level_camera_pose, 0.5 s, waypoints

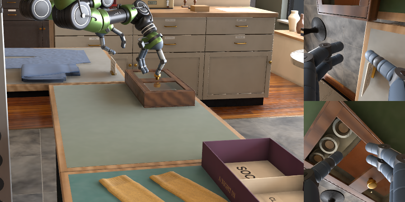R 7 418 1965, 0 100 1, -87 -1 49, 38, tips 0 -28 146, 12 26 146, -12 27 147. L -149 392 2320, 55 83 12, -81 56 -17, 35, tips 0 27 146, 12 -26 146, -12 -26 146. Base. Camera 545, 1 27 96, 100 -2 0
R502605741500600501413499549038t500500500i500500500m500500500 L463598830555583512419556483035t500500500i500500500m500500500 B500500500

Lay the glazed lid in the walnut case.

R495602709499600500413500549038 Lt500499500
